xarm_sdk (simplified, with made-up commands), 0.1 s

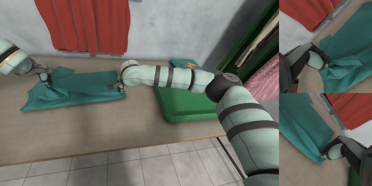R 682 -129 757, 0 0 -100, 100 0 0, 0, tips 11 34 105, 18 42 106, 4 43 105. L 738 171 803, 1 0 -100, -100 0 -1, 0, tips 12 -30 103, 18 -38 104, 4 -35 104. Base. Head -21 24. Camera 281 -32 1162, 64 -32 -70, -33 -94 13
right.set_servo_cartesian([681.8, -128.5, 757.2, -180.0, -0.2, 90.1])
right.set_gripper_position(0)
right.move_thumb(11.4, 34.2, 104.9)
right.move_index(18.3, 42.5, 105.6)
right.move_middle(3.8, 43.2, 105.1)
left.set_servo_cartesian([738.5, 171.5, 803.1, -179.6, -0.1, -90.0])
left.set_gripper_position(0)
left.move_thumb(12.4, -30.0, 103.1)
left.move_index(17.9, -38.3, 104.2)
left.move_middle(3.7, -35.0, 103.6)
base.move(0.0, 0.0, 0.0)
head.move(-20.6, 24.2)

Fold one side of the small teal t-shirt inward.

right.set_servo_cartesian([675.7, -129.2, 761.0, -179.9, -0.2, 90.1])
right.move_thumb(18.4, 73.7, 79.4)
right.move_index(14.8, 16.0, 89.8)
right.move_middle(4.3, 30.2, 97.5)
left.set_servo_cartesian([719.0, 171.8, 818.5, -180.2, 0.0, -90.0])
left.move_thumb(17.8, -63.4, 83.5)
left.move_index(13.5, -14.3, 87.8)
left.move_middle(5.2, -25.2, 97.2)
base.move(-0.2, 0.0, 0.0)
